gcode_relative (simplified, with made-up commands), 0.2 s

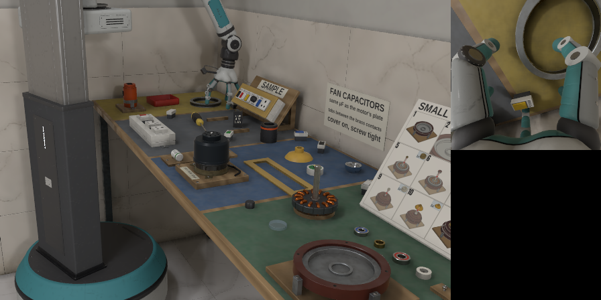R 580 -164 28, -10 10 -99, 98 -14 -11, 140, tips 0 -77 147, 74 -24 147, 46 63 147, -46 63 147, -74 -24 147. Base. Camera -968 -1680 544, 68 66 -32, 70 -72 2

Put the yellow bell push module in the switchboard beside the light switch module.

G91 G1 X0.0 Y-0.6 Z6.0 A0.0 B0.0 C0.0 S128.6
M100 (thumb) 0.0 7.2 0.0
M100 (index) -7.3 2.0 0.1
M100 (middle) -4.3 -6.2 0.1
M100 (ring) 4.2 -5.1 0.0
M100 (little) 6.4 2.0 0.1
